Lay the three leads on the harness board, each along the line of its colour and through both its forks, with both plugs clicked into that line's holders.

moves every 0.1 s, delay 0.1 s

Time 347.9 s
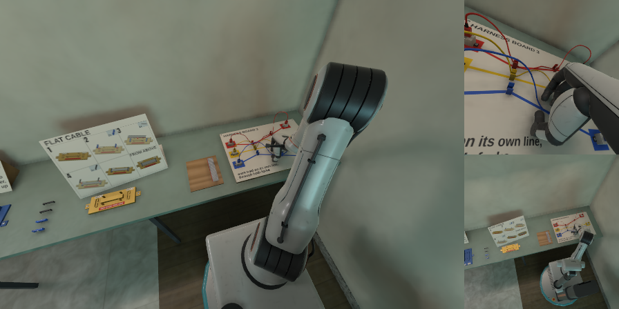C553 R556694399490599501506499600014t524542655i524591657m509562605r486557594l470556585e545545312

R500490500500500502500
R499486502500500507500
R498486503500500512500
R494484503501500517500
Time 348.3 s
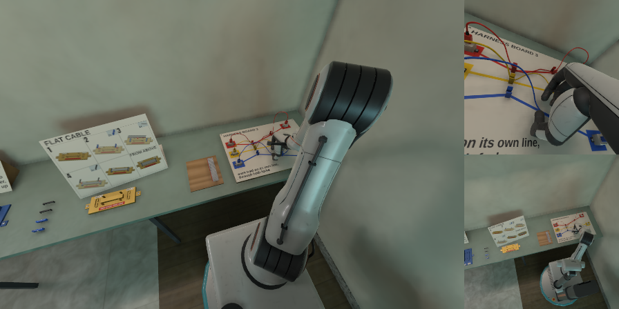C553 R555690399485599501506499600014t524542655i524591657m509562605r486557594l470556585e545544310

R489483504501501521500
R485486504501502520500
R484492503501502516500
R488497502501501511500
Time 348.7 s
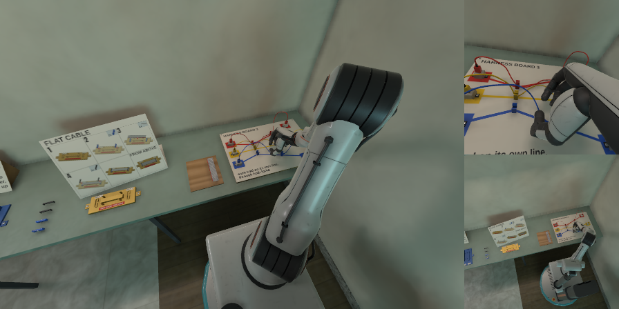C553 R550682401459591503508500600014t524542655i524591657m509562605r486557594l470556585e548545310

hold
hold
R500501501500501501500
R500503508501504503500
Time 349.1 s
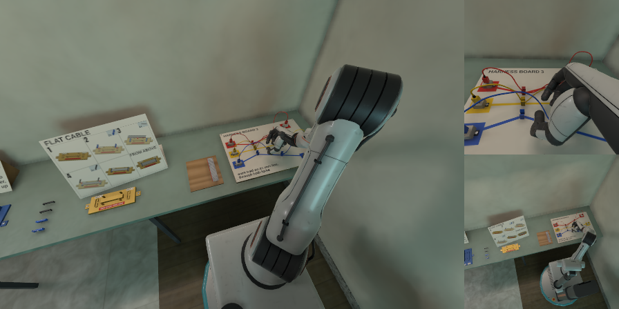C553 R546681402451587504509500600014t524542655i524591657m509562605r486557594l470556585e550546311

R499505514501506505500
R497509512501506505500
R494511507501505504500
R493511503501503503500
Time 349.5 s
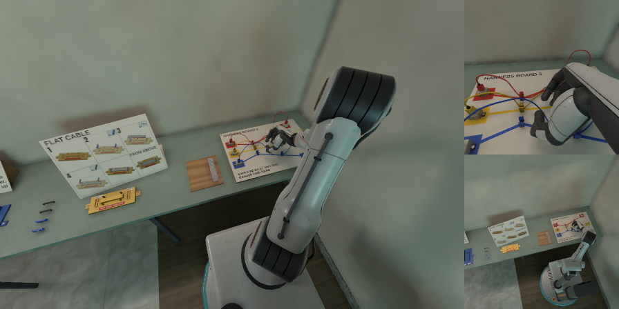C553 R545683407446584508516500599013t524542655i524591657m509562605r486557594l470556585e551548315

R495508501
R497505500
hold
hold
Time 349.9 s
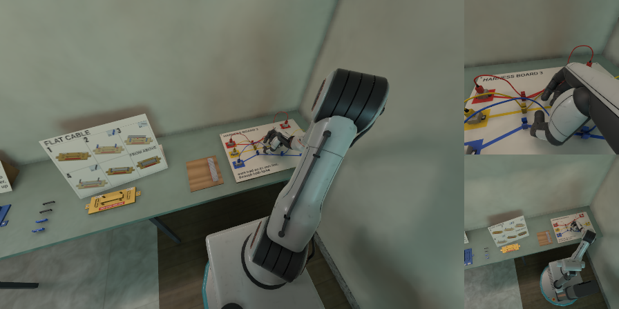C553 R543686408444582510518500598013t524542655i524591657m509562605r486557594l470556585e552550317

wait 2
Rt500505500i500497500
Rt500507500i501495500
Ri501495500
Ri501495500
